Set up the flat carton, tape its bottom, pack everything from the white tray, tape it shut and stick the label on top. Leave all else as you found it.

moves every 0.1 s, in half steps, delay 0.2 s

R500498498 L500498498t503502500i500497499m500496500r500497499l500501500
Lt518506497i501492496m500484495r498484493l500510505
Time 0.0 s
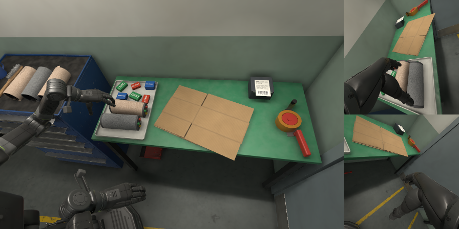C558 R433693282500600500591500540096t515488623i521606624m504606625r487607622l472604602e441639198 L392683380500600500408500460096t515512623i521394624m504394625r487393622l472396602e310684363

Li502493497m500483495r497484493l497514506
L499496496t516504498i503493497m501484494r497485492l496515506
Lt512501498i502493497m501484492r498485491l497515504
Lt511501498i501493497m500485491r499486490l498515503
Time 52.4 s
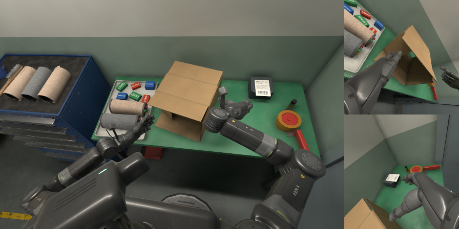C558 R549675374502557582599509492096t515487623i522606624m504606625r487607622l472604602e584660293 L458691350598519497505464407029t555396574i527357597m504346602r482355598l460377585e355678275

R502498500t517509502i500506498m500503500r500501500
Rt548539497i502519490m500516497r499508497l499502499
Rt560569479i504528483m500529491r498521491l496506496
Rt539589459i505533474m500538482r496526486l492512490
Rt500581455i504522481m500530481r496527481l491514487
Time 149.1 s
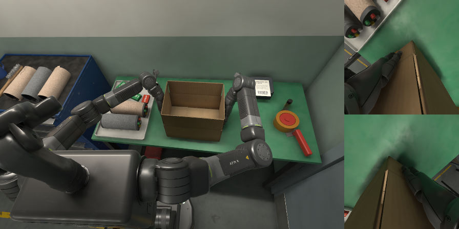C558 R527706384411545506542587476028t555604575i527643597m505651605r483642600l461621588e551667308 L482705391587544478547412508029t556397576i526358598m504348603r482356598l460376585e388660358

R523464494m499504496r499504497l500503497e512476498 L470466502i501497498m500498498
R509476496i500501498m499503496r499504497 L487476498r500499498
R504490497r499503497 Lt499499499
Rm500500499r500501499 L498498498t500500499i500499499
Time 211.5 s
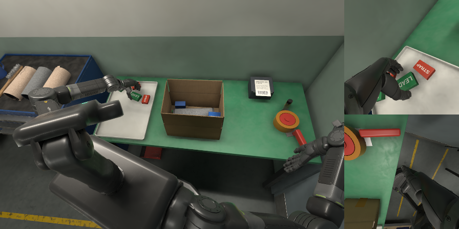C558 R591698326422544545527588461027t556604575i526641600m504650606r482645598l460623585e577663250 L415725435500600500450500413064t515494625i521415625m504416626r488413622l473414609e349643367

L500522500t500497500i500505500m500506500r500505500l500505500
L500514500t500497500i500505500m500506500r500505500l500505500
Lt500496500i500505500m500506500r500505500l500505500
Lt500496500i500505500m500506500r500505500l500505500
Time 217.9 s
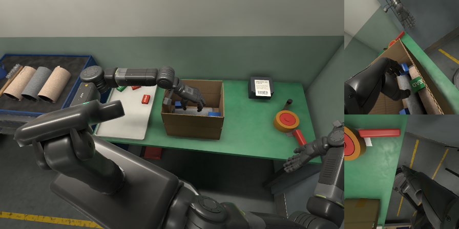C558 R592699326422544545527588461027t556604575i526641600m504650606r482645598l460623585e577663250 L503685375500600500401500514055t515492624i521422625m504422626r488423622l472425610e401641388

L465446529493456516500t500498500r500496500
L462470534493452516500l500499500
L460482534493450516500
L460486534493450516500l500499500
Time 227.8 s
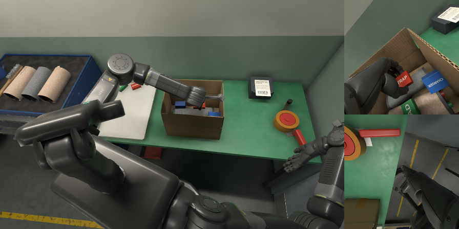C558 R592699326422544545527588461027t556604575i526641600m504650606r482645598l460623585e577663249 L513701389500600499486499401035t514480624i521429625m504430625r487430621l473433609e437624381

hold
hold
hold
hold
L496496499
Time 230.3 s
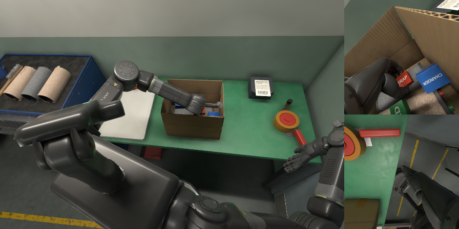C558 R592699326422544545527588461027t556604575i526641600m504650606r482645598l460623585e577663249 L513713389500600500486500401035t515480624i520429625m504430625r488431622l473433609e438631381

L496498499t500489498i500506499r499501500
L496492501t500495499i500503499m500502499
L496466501t500501500i500499500m500499500r500499500e502474500
L498434500t500501500l500499500
L498394498t500501500i500498500m500498500r501497500l500498500
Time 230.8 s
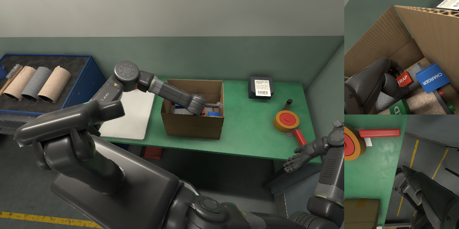C558 R592699326422544545527588461027t556604575i526641600m504650606r482645598l460623585e577663249 L513713389500600500486500401036t515480624i520429625m504430625r487431622l473433609e438632381

L498370498t500502500i500498500m500498500r500497500l500496500
L498354500t500504500i500496500m500496500r500496500l500495500e479418498
L493356503t500508500i500491500m500489500r500489500l501488500e478418494
L465376521498492500500t500511500i500488500m500486500r500486500l500481500e459432500
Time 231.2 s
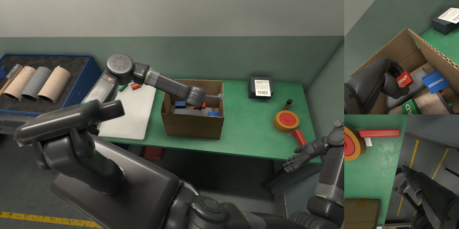C558 R592699326422544545527588461027t556604575i526641600m504650606r482645598l460623585e577662249 L513695389500600500486500401040t515482624i521426625m503428625r488428622l473431609e435621382

L433398541496484501500t500508500r500488500e432448509
L402432563496478501500e415464514
L386456575494474501500e407482516
L377480580494472503500e405496514
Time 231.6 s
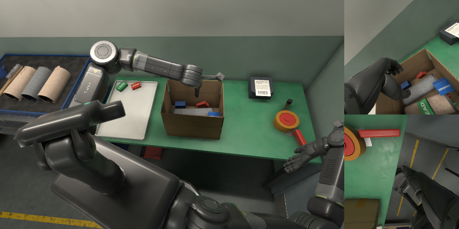C558 R592699326422543545527588461027t556604575i526641600m504650606r482645598l460623585e577663249 L507670393500600499491499400062t515492625i521415625m503415626r488415622l472412610e427607382

L379494580494470503500e408502509
L379510580494470503500e414510506
L380522578494470503500e420520505
L380538576494472503500e425530504
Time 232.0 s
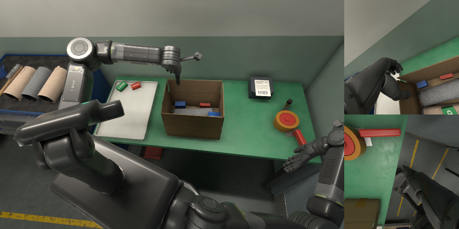C558 R591699326422544545527588461027t556604575i526641600m504650606r482645598l460623585e577663250 L484665409500600495510495401065t515493625i521414625m503413626r488413622l473412610e407605385

L384548573494472503500e433530501
L383560569494472503500e436532498
L386564566496470503500e444532496
L388568562498472502500
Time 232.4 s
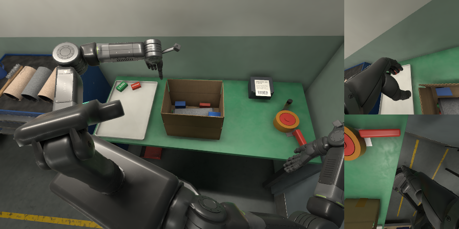C558 R592699326422544545527588461027t556604575i526641600m504650606r482645598l460623585e577663249 L461672424499600491529491405065t515493625i521414625m503413626r488413622l473412610e392610385

L387570560498472502500
L387572556500472502500
L386574554502472502500e464536493
L386576554506474501500e470530493
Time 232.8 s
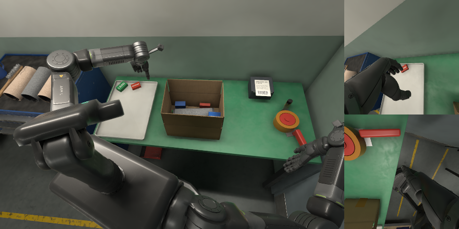C558 R592699326422544545527588461027t556604575i526641600m504650606r482645598l460623585e577663250 L439685437500599488548489413065t515493625i521414625m503413626r488413622l473412610e382617385

L386574552508474500500
L387574550509474502500
L387574548511474502500
L391572545511476502500
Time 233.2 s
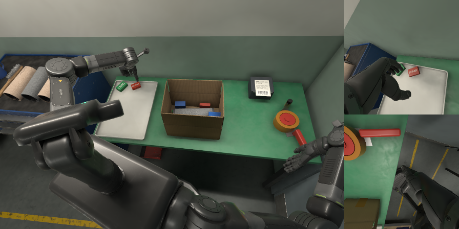C558 R592698326422544545527588461027t556604575i526641600m504650606r482645598l460623585e577663249 L417700448501600491563492423065t515493625i521414625m503413626r488413622l473412610e375624383

L398566540511478502500
L422550531509484502500e507528503
L449532520507488503500
L477512508
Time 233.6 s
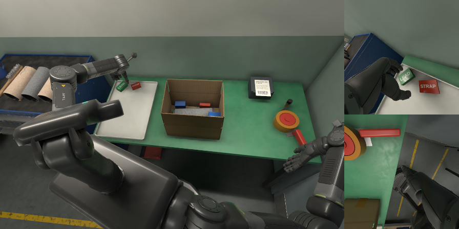C558 R591698326422544545527588461027t556604575i526641600m504650606r482645598l460623585e577663250 L395715457501600497575497434065t515493625i521414625m503413626r488413622l473412610e372633383

hold
hold
L500498498
hold
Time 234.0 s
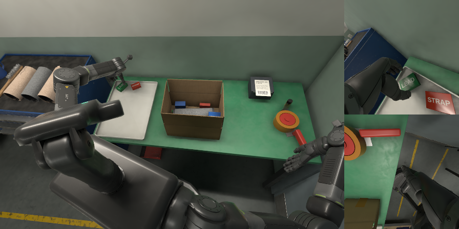C558 R592698326422544545527588461027t556604575i526641600m504650606r482645598l460623585e577663250 L388720460500600500579500438065t515493625i521414625m503413626r488413622l473412610e374635383

L500504498t500495500i500505500m501505500r499505500l500502500
L500514498i500503500m501501500l500504500
L498526498500498500500t500498500m500502500r500501500l499498499
L498534498t500498500i500501500m500501500r500501500l499499499
L500534498t500494500i500504500m500503500l499498498
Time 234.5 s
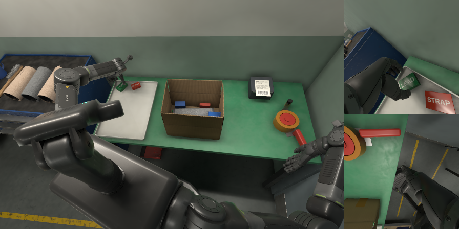C558 R592698326422544545527588461027t556604575i526641600m504650606r482645598l460623585e577663250 L388721460500600500579500438059t515490625i521417625m504416626r487417622l473416611e374636383

L500532498t500499500i500501500m500501500l499498498
L500524498t500495500i500503500m500502500l499499498
L500516498t500502500i501499500m500501500
L500508498
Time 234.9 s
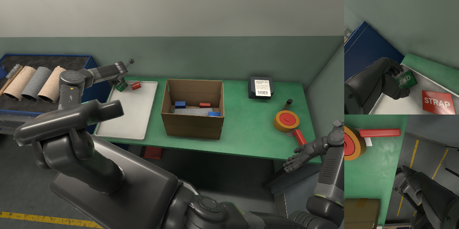C558 R592698326422544545527588461027t556604575i526641600m504650606r482645598l460623585e577663250 L388728460500600499579500439053t515486625i520419625m504417626r487417622l473417610e377640384

hold
Li500499500
hold
hold
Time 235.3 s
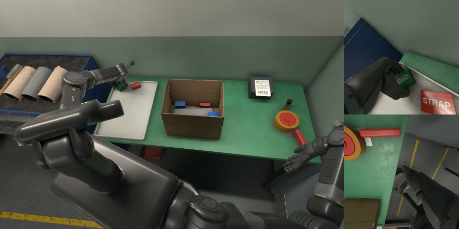C558 R592698326422544545527588461027t556604575i526641600m504650606r482645598l460623585e577663250 L388731460500600500579500439054t515488625i521419625m504418626r487417622l472416609e378642384

hold
hold
L500498498
L502498498
hold
L500498498
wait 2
L498500498t500495500i500505500m500505500r500505500l500506500
hold
L500500498i500505500m500505500r500505500l500506500
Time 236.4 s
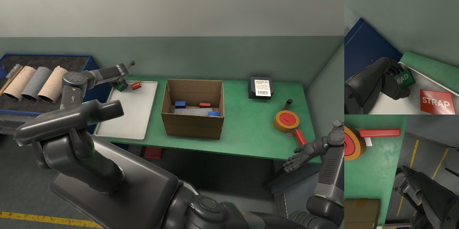C558 R592698326422544545527588461027t556604575i526641600m504650606r482645598l460623585e577663250 L389731460500600500579500439055t515488625i521418625m504418626r487417622l472416609e378642384

Lt500496500i500505500m500506500r500505500l500506500
Lt500496500i500505500m500506500r500505500l500506500
Lt499500500i500505500m500506500r500505500l500506500
Lt500498499i500501500m500501499r500506500
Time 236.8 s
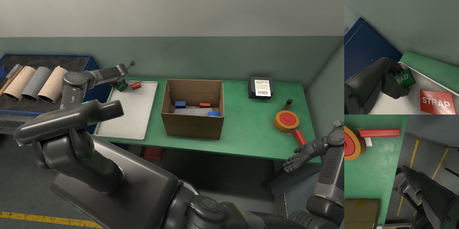C558 R592698326422544545527588461027t556604575i526641600m504650606r482645598l460623585e577663250 L388731460500600500579500439044t515483625i521424625m504424626r487423622l472423609e378642384

Lt500492499i500501500m500501499
Lt501486498i500502499r500501500
Lt500486498i500504499m500502499r500502499
Li500506499m500504499l500501500
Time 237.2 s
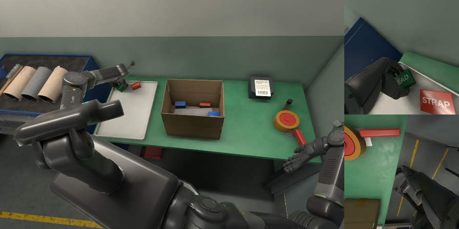C558 R592698326422544545527588461027t556604575i526641600m504650606r482645598l460623585e577663250 L388731460500600500579500439042t516484624i521426626m504427625r487428622l472429609e378642384

Li500507499
hold
Lt499488498
Lr501502500
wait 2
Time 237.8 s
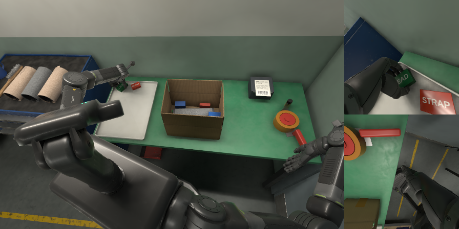C558 R592698326422544545527588461027t556604575i526641600m504650606r482645598l460623585e577663250 L388731460500600500579500439040t516482624i521426625m504427625r487428622l472430609e378642384

L498490498
L500478498
L502444498500502500500
L511412494498508498500e466446492
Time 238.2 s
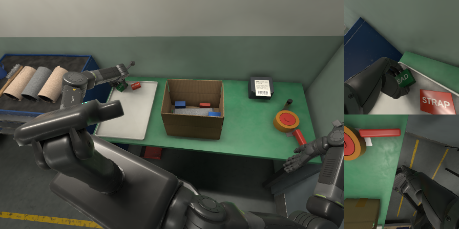C558 R592699326422544545527588461027t556604575i526641600m504650606r482645598l460623585e577663250 L388731460500600499579500439040t516482624i521426625m504427625r488427622l472430609e378642384

L537400479493522497500e462440491
L564414463485538495500e465446486
L581428454483548495500e471460487
L585432453483552495500e475464486
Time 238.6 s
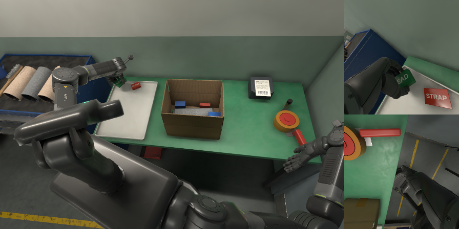C558 R591698326422544545527588461027t556604575i526641600m504650606r482645598l460623585e577663249 L391717458501600498575498434040t516482624i521426625m504427625r488427622l472430609e372633382

L582436450485554495500e480468490
L582434448486554492500t498488498r500503499e482468491
L579436446488554492500
L579434446490554492500
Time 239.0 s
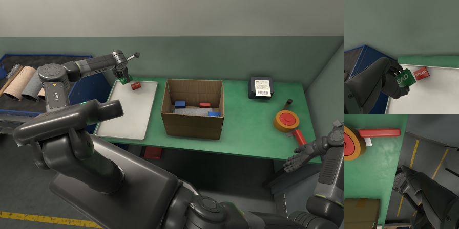C558 R592699326422544545527588461027t556604575i526641600m504650606r482645598l460623585e577663250 L408703449501599486548488413040t516482624i521426625m504427625r488427622l472430609e367626380

L579436444493554493500
L579434442495552493500
L579434442495554493500e499476496
L576438441497554493500e502478498
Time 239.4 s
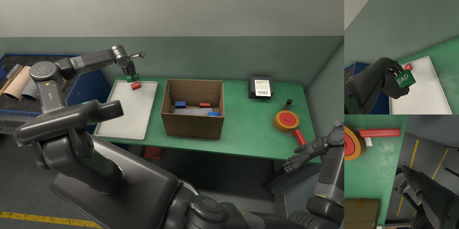C558 R592698326422544545527588461027t556604575i526641600m504650606r482645598l460623585e577663250 L424691438499598480512480403040t515482624i521426625m504427625r487427622l472430609e364621378

L576438441498554490500e506476499
L578440438500554490500
L576444439500552492500
L578448438502554491500
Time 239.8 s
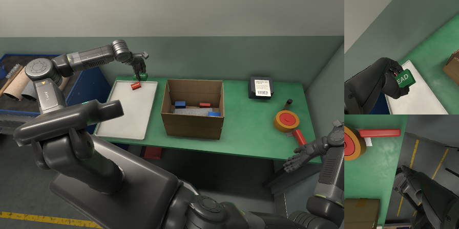C558 R592699326422544545527588461027t556604575i526641600m504650606r482645598l460623585e577663250 L440678426496598479475479406040t515482624i521426625m504427625r487427622l472430609e364617378

L578454438502554491500
L577460436503554493500
L577466434505552493500e537484513
L579472432505554493500e537486513
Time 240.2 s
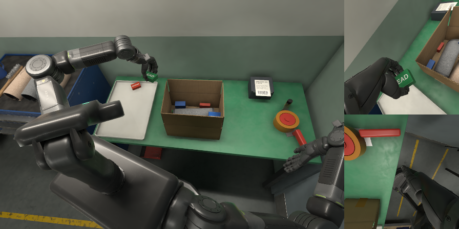C558 R592698326422544545527588461027t556604575i526641600m504650606r482645598l460623585e577663250 L455668414494598482441482421040t515482624i521426625m504427625r487427622l472430609e368614379

L579480432504554491500e546492516
L579488432505554493500e548500517
L578496430504552491500e556502518
L580502430504554491500e558506517
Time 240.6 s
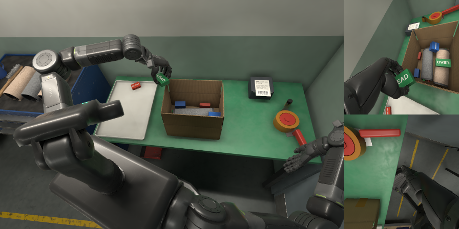C558 R592699326422544545527588461027t556604575i526641600m504650606r482645598l460623585e577663250 L471663401492599488416487448040t515482624i521426625m504427625r487427622l472430609e376611382

L580508430506554491500
L578516430506552491500
L578530428508552490500
L571550434506548491500
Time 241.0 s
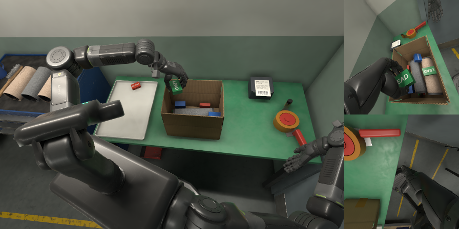C558 R592699326422544545527588461027t556604575i526641600m504650606r482645598l460623585e577663250 L488663388494600494402493482040t515482624i521426625m504427625r487427622l472430609e388612385

L547588456504532491500e547546509
L521622480
L501640496
L496634499500500500500
